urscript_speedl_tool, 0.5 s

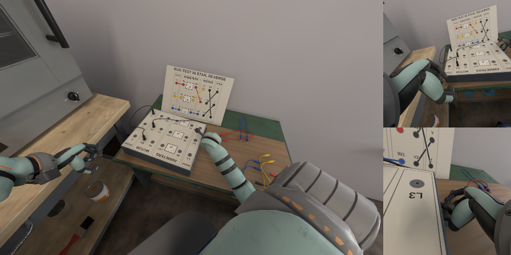R 148 596 442, -26 90 35, 81 1 59, 0, tips 15 29 89, 20 47 92, 5 37 53. L -245 388 180, 47 88 8, 17 0 -98, 11, tips 14 -22 90, 14 -57 92, 6 -36 62. Base. Head -36 41. Camera 613, 7 75 66, 100 -9 0

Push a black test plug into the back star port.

speedl(in_tool([0.085, -0.019, -0.174, 0.20, -0.07, -0.42]), a=5) # right
rq_move(255) # right
set_thumb([0.001, 0.002, 0.000]) # right
set_index([0.000, -0.002, -0.002]) # right
set_middle([0.000, 0.002, 0.000]) # right
speedl(in_tool([0.001, 0.000, 0.000, 0.00, 0.00, 0.00]), a=5) # left
rq_move(219) # left
set_thumb([0.000, 0.000, 0.000]) # left
set_index([0.000, 0.000, 0.000]) # left
set_middle([0.000, 0.000, 0.000]) # left
set_base([0.000, 0.000, 0.000])
set_head([0.00, 0.00])
